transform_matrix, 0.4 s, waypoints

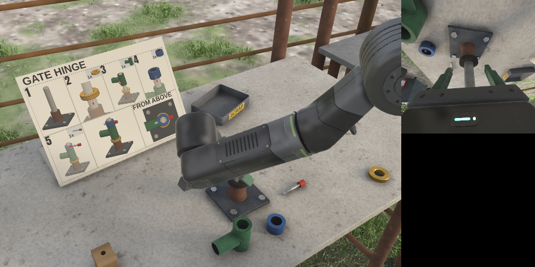R 631 17 108, -13 -55 -82, 98 -22 -1, 78. Camera 363 615 742, 40 -67 -62, -86 -52 0
matrix: 0.172 0.977 -0.130 0.631 0.806 -0.215 -0.552 0.017 -0.567 -0.010 -0.824 0.108; gripper: 0.078

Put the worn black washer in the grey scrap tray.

matrix: 0.173 0.977 -0.128 0.626 0.803 -0.215 -0.557 -0.004 -0.571 -0.006 -0.821 0.077; gripper: 0.038
